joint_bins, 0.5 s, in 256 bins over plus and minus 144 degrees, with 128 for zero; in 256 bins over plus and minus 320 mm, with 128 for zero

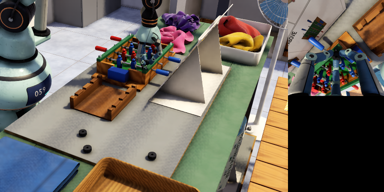R joints -26 21 106 -5 44 -165, 405 209 122, 0 1 -100, -96 -26 0, 18, tips 0 -16 145, 15 9 145, -15 9 146. Torso joints 230. Base. Camera 885 -962 726, -32 79 -52, 91 41 6

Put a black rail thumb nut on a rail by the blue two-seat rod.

129 130 127 131 129 125 7 128 128 128 128 128 128 128 128 128 128 128 128 128
